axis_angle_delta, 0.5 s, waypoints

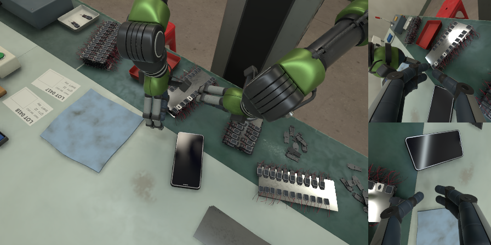R 340 -73 55, 29 27 -92, 90 24 36, 22, tips 0 -20 146, 12 19 147, -12 19 146. L 255 7 121, -11 -79 -60, -47 57 -67, 7, tips 0 13 146, 12 -11 146, -12 -12 146. Camera 637 151 621, -49 -25 -84, -56 82 9

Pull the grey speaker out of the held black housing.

right position: -0.4 0.9 -1.2; rotation: 0.01 0.10 1.00 24.9; gripper: 2.2; thumb: 0.0 0.0 0.0; index: 0.0 0.0 0.0; middle: 0.0 0.0 0.0
left position: 0.0 0.0 0.0; gripper: 0.7; thumb: 0.0 0.0 0.0; index: 0.0 0.0 0.0; middle: 0.0 0.0 0.0
